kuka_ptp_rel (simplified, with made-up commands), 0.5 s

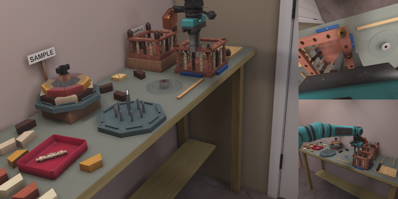R joints -4 9 88 0 83 -12, 748 51 971, 0 0 -100, -28 96 0, 24. Camera -127 950 1324, 73 -55 -41, -63 -77 -9

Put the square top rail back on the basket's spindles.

PTP_REL {A1 -0.01, A2 0.04, A3 0.40, A4 0.00, A5 -0.44, A6 0.01}
GRIP(0.2)
